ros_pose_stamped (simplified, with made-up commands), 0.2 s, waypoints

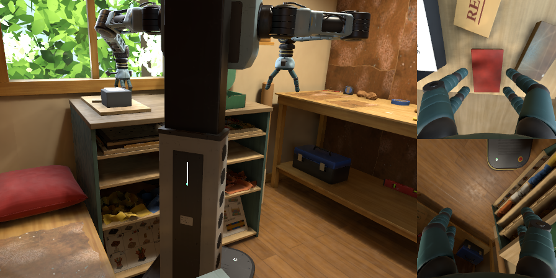R 400 -227 1001, -1 0 -100, 0 100 0, 112, tips 19 -66 131, 19 66 131, -19 66 131, -19 -66 131. L 414 608 899, 0 0 -100, 58 81 0, 63, tips 19 40 131, 19 -39 131, -19 -39 131, -19 39 131. Base. Camera -1044 -346 1180, 91 29 -29, 31 -95 4
right_pose: {position: {x: 0.4002, y: -0.2272, z: 1.0012}, orientation: {x: 0.000, y: -1.000, z: 0.001, w: 0.004}}
right_gripper: {position: 0.1117}
right_thumb: {thumb_x: 0.0185, thumb_y: -0.0658, thumb_z: 0.1311}
right_index: {index_x: 0.0186, index_y: 0.0660, index_z: 0.1312}
right_middle: {middle_x: -0.0186, middle_y: 0.0661, middle_z: 0.1310}
right_ring: {ring_x: -0.0186, ring_y: -0.0663, ring_z: 0.1311}
left_pose: {position: {x: 0.4140, y: 0.6078, z: 0.8995}, orientation: {x: -0.305, y: -0.952, z: 0.002, w: 0.001}}
left_gripper: {position: 0.0632}
left_thumb: {thumb_x: 0.0186, thumb_y: 0.0403, thumb_z: 0.1314}
left_index: {index_x: 0.0186, index_y: -0.0391, index_z: 0.1315}
left_middle: {middle_x: -0.0186, middle_y: -0.0392, middle_z: 0.1311}
left_ring: {ring_x: -0.0186, ring_y: 0.0389, ring_z: 0.1313}
base: {forward: 0.0000, left: 0.0000, turn_left: 0.000}

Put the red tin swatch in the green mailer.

right_pose: {position: {x: 0.4000, y: -0.2272, z: 1.0012}, orientation: {x: 0.000, y: -1.000, z: 0.000, w: 0.004}}
right_thumb: {thumb_x: 0.0186, thumb_y: -0.0654, thumb_z: 0.1311}
right_index: {index_x: 0.0186, index_y: 0.0659, index_z: 0.1313}
right_middle: {middle_x: -0.0186, middle_y: 0.0660, middle_z: 0.1311}
right_ring: {ring_x: -0.0186, ring_y: -0.0659, ring_z: 0.1314}
left_pose: {position: {x: 0.4137, y: 0.6081, z: 0.8813}, orientation: {x: -0.305, y: -0.952, z: 0.001, w: 0.001}}
left_gripper: {position: 0.0658}
left_thumb: {thumb_x: 0.0186, thumb_y: 0.0412, thumb_z: 0.1314}
left_index: {index_x: 0.0186, index_y: -0.0410, index_z: 0.1315}
left_middle: {middle_x: -0.0186, middle_y: -0.0413, middle_z: 0.1311}
left_ring: {ring_x: -0.0186, ring_y: 0.0408, ring_z: 0.1313}
base: {forward: 0.0001, left: -0.0001, turn_left: 0.000}
